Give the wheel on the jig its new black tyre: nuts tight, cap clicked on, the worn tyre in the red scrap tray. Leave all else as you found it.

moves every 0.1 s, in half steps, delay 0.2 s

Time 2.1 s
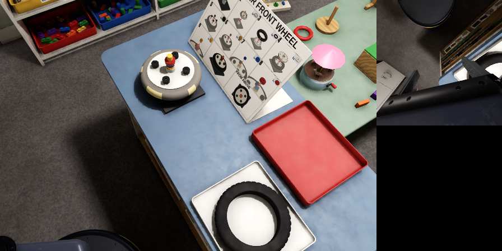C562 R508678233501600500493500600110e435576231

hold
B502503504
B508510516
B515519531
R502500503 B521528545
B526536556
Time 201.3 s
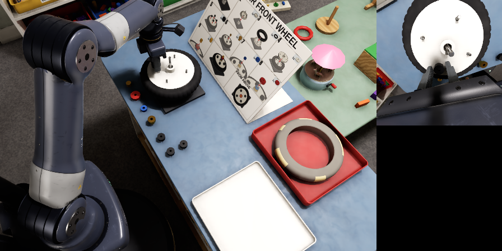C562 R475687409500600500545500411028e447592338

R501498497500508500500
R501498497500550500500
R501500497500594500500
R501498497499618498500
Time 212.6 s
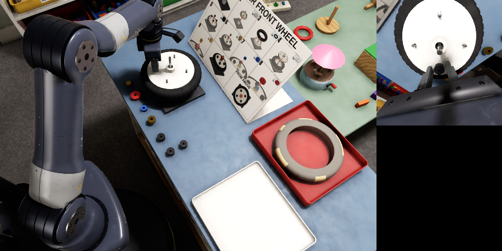C562 R475687409500600500520500402033e447592338

hold
R501500497500500500500
hold
hold
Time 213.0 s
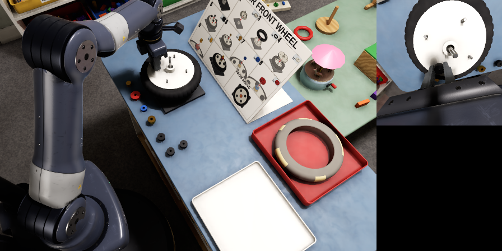C562 R475687410500600500549500413022e447592338

R501500497500546500500
R501500497500592500500
R501498497500610500500
R501498497499608498500
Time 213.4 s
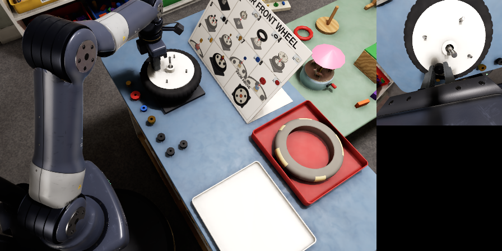C562 R475687409500600500538500408022e447592338

R501498497499610498500
R501498497500610500500
R502498499500610500500
R502498499497610499500
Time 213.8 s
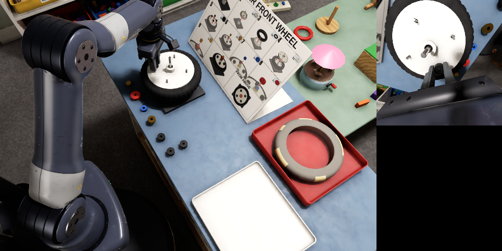C562 R475687409500600500458500409022e447592338

R502498499497608499500
R501500497500610500500
R501500497500612500500
R501500497498608501500
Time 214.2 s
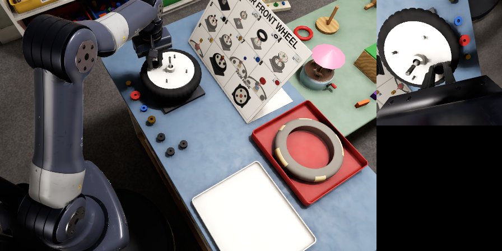C562 R475687410500600500405500468022e447592338

R501500497498612501500
R501500497499604498500
R501500497499586498500
R502498496498566501500
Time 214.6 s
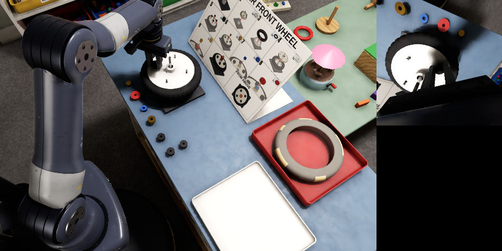C562 R475687410500600500408500539022e447592338

R502498496498556501500
R502500496500554500500
R502500496499554498500
R502500496499556498500
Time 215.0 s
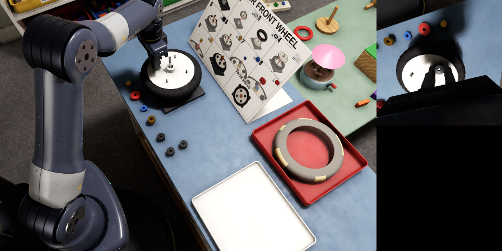C562 R475687410500600500447499585022e447592338

R502500496499556498500
R502498496499552498500
R502498496497540499500
R501498494498528501500
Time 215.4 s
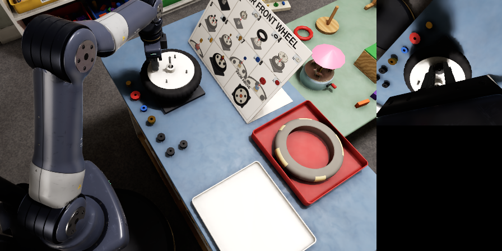C562 R475687410500600501485499599022e447592338

R501500494500520500500
R501500494499518498500
R501500494497520499500
R501498497500496500500
